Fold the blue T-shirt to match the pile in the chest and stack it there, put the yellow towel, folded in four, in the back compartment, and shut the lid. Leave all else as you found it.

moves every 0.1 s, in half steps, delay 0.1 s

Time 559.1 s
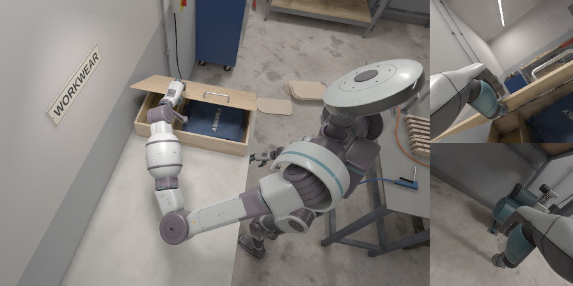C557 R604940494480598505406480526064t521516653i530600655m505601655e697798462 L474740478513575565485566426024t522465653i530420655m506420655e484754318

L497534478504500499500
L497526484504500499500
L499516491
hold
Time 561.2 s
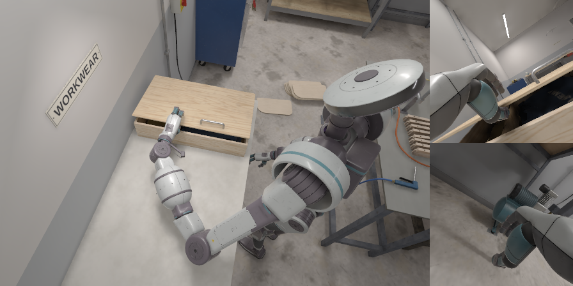C557 R604940494480598505406480526064t521516653i530600655m505601655e697797462 L472774464516562577488578439042t522474653i530412655m506412655e508779308

L499520496
L501516496t500496500
L501508498
Lt500495500
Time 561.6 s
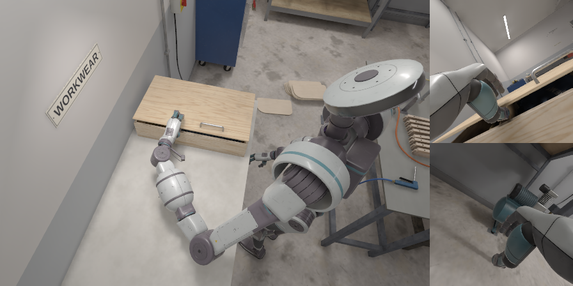C557 R604940494480598505406480526064t521516653i530600655m505601655e697797462 L471778464516561577488579440042t521474653i530412655m506412655e510781309

hold
hold
L501498498t501494499
L501502496
L500504494
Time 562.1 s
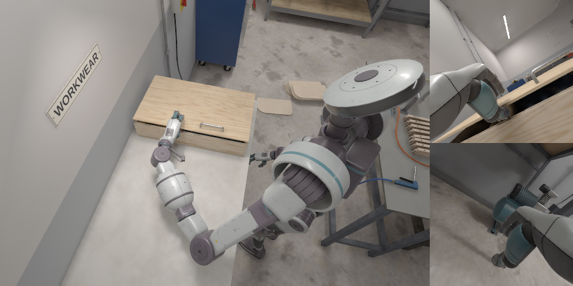C557 R604940494480598505406480526064t521516653i530600655m505601655e697798462 L471779463516561577488579440041t521473654i530412655m506412655e510781309

L498506493
L498504493499500502500
L498504493
L498504493e497494490
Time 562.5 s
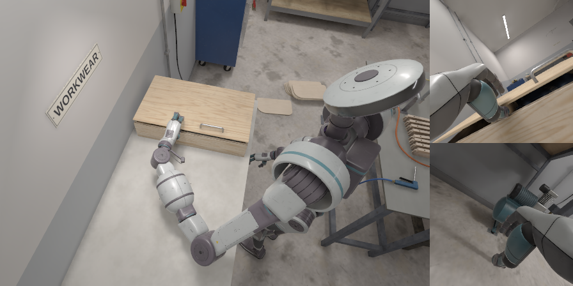C557 R604940494480598505406480526064t521516653i530600655m505601655e697798462 L471780462516562577487579440040t522472653i530412655m506412655e511782308

L498504493t500496500
L498504493
L500504494t499497500
L500504494t499499500
